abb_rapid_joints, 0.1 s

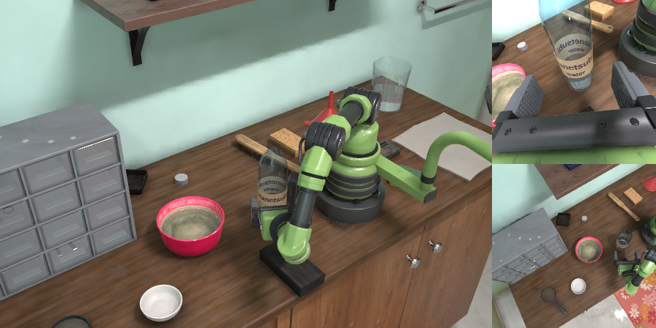R joints -27 73 73 -80 130 -65, 257 29 128, -48 -84 -26, -87 50 0, 94. Camera 830 699 865, -48 -66 -58, -81 59 0
MoveAbsJ [-27.5,73.0,73.4,-79.6,130.3,-65.3], vmax, fine, tool0;
g_MoveTo 94.0;

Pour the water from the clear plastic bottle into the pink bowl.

MoveAbsJ [-26.8,72.5,76.1,-77.7,126.8,-62.1], vmax, fine, tool0;
